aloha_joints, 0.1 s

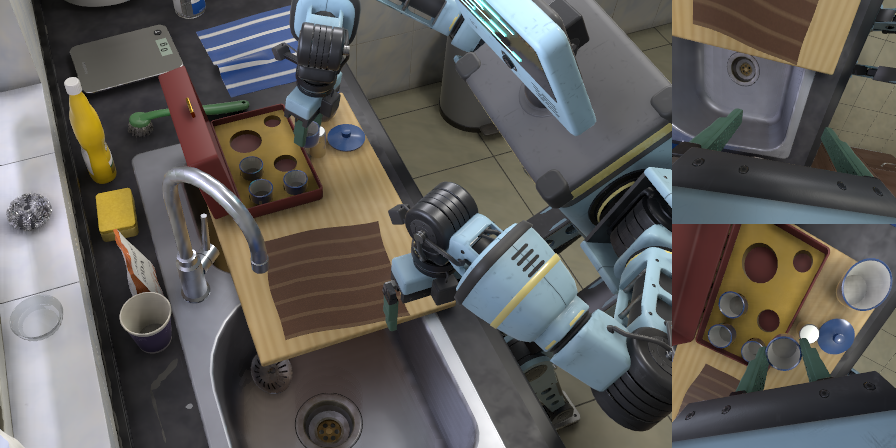R joints 152 41 -96 108 -77 99 -64, 500 -203 114, 10 -13 -99, -76 -65 1, 43. L joints 152 52 -89 111 113 -104 -28, 456 248 150, -1 0 -100, -100 -1 1, 110. Torso joints 258. Base. Camera 784 821 1141, -20 -60 -77, -95 33 -1
[2.655, 0.905, -1.549, 1.935, 1.980, -1.824, -0.480, 1.00, 2.649, 0.710, -1.679, 1.891, -1.340, 1.725, -1.120, 0.39, 0.258, 0.000, 0.000, 0.000]

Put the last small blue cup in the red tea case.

[2.656, 0.905, -1.549, 1.935, 1.981, -1.824, -0.480, 1.00, 2.605, 0.699, -1.707, 1.803, -1.407, 1.694, -1.202, 0.32, 0.257, 0.000, 0.000, 0.000]
